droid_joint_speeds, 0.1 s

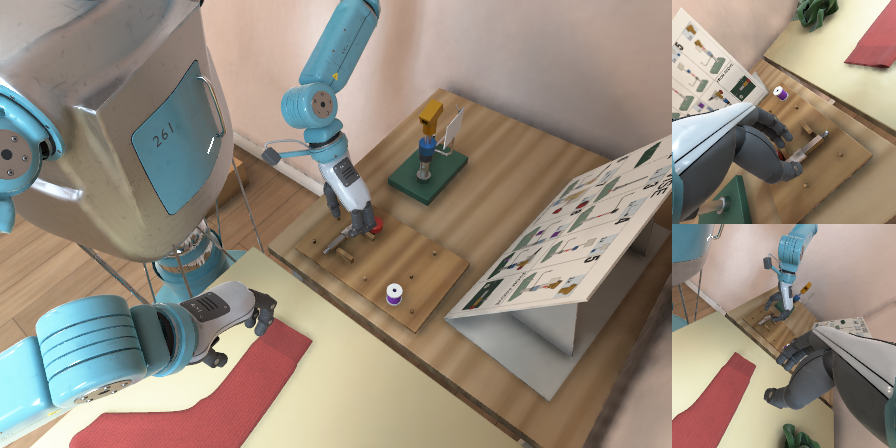R joints 24 68 1 124 100 -83 -31, 387 -299 977, 0 0 -100, 38 93 0, 41, tips 15 19 124, 24 74 126, 6 75 125. L joints 98 21 -112 118 46 -65 84, 420 13 839, -11 6 -99, -88 45 13, 34, tips 15 -23 124, 24 -71 126, 6 -71 126. Torso joints 261. Base. Camera 607 -470 1507, -24 56 -79, 95 31 -7

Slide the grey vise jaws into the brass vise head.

[0.01, 0.00, 0.00, 0.00, 0.00, 0.00, 0.00, 0.58, 0.000, 0.000, 0.000, 0.000, 0.000, 0.000, 0.000, 0.000, 0.000, -0.13, 0.00, -0.06, -0.02, -0.28, 0.01, 0.09, 0.65, -0.001, -0.015, 0.000, -0.005, 0.010, 0.000, 0.000, 0.010, 0.007, 0.000, 0.000, 0.000, 0.00]
